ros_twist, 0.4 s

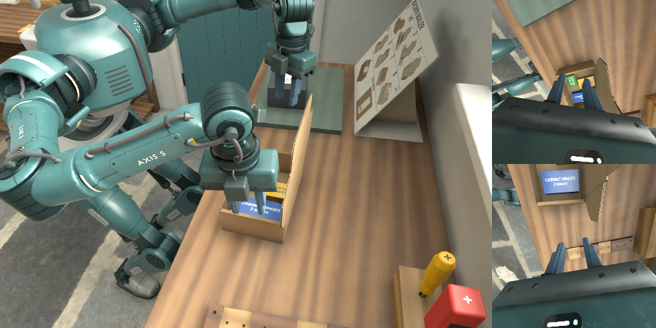R 543 -306 963, 6 13 -99, 98 20 8, 33. L 516 42 958, -3 -4 -100, 89 -45 -1, 33. Base. Camera 688 -669 1430, -27 67 -69, 94 34 -4

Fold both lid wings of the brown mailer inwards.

right_twist: {linear: {x: 0.116, y: 0.092, z: 0.021}, angular: {x: 0.29, y: 0.26, z: -0.36}}
right_gripper: {position: 0.033}
left_twist: {linear: {x: 0.155, y: -0.003, z: 0.034}, angular: {x: -0.14, y: 0.04, z: 1.18}}
left_gripper: {position: 0.033}
cmd_vel: {linear: {x: 0.000, y: 0.000}, angular: {z: 0.000}}
